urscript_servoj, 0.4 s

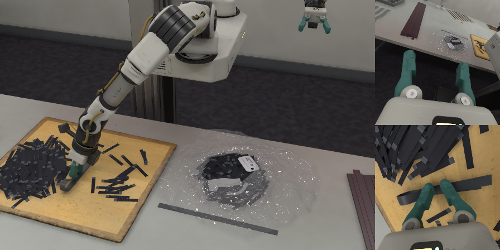R joints 82 68 -40 105 -101 -17 10, -190 -532 26, -37 -10 -92, 4 99 -13, 10. L joints 50 37 32 123 -122 -71 -149, 392 111 261, 8 -97 -23, -100 -8 1, 72. Torso joints 665. Camera 370 -1316 838, -23 78 -58, 96 28 0
servoj([1.4340, 1.1836, -0.7030, 1.8308, -1.7635, -0.2890, 0.1743]) # right
rq_move(218) # right
servoj([0.8750, 0.6516, 0.5505, 2.1388, -2.1336, -1.2370, -2.5939]) # left
rq_move(0) # left
set_torso([0.665])

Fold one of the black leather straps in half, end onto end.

servoj([1.3686, 1.2928, -0.8025, 1.7019, -1.8814, -0.4169, 0.3966]) # right
rq_move(11) # right
servoj([0.8752, 0.6499, 0.5513, 2.1400, -2.1328, -1.2370, -2.5937]) # left
